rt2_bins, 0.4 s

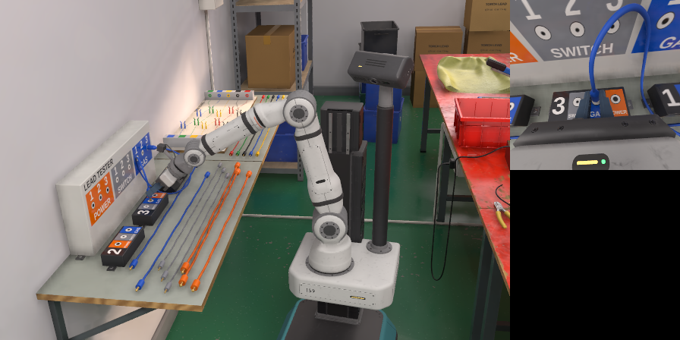R 163 -594 77, 10 -75 -65, -99 -14 0, 14. Base. Camera 1663 315 897, -86 -31 -41, -31 95 -5

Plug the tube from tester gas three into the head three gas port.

0 128 128 117 130 127 128 254 128 128 128
